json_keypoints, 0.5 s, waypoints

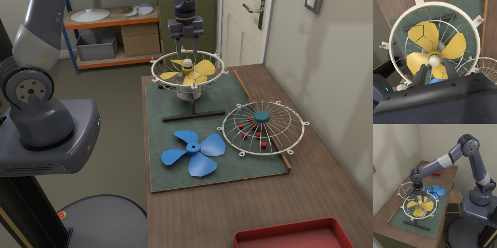R 477 280 1026, 0 0 -100, 98 18 0, 45. Base. Camera 474 -633 1465, -1 77 -64, 100 -2 -4
{"arm": {"points": [476.7, 279.2, 1145.7, 445.3, 273.9, 1025.6, 509.0, 285.7, 1025.9]}, "base": [0.0, 0.0, 0.000]}

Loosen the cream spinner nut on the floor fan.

{"arm": {"points": [477.3, 279.2, 1118.4, 445.9, 274.0, 998.3, 509.5, 286.0, 998.6]}, "base": [0.1, -0.1, 0.000]}
